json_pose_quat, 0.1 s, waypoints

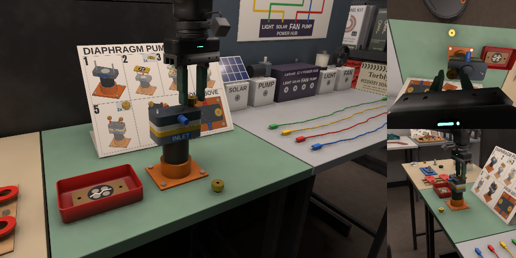R 311 502 180, 0 0 -100, -84 54 0, 36. Camera -204 329 340, 87 29 -40, 32 -95 1
{"arm": {"position": [0.311, 0.502, 0.180], "rotation": [0.001, 0.478, -0.879, 0.001], "gripper": 0.036}}

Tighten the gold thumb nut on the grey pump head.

{"arm": {"position": [0.311, 0.502, 0.179], "rotation": [0.001, 0.476, -0.879, 0.001], "gripper": 0.000}}
